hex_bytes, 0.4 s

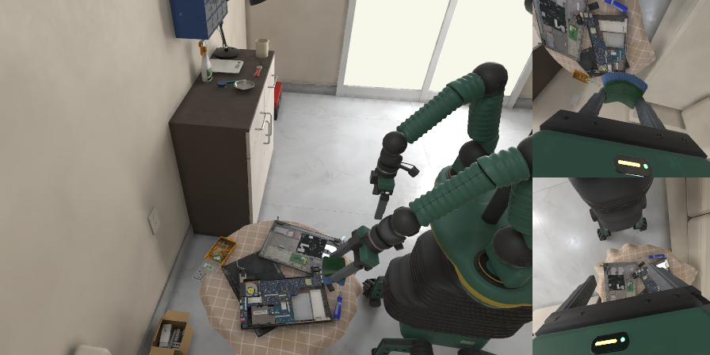R 388 897 875, 0 100 0, -17 0 -99, 110. L 201 888 610, -57 82 6, -10 0 -100, 63. Base. Camera 1742, 0 66 75, 100 0 0

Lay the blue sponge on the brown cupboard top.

8017FC80080080080000068E793501837815873702800800800
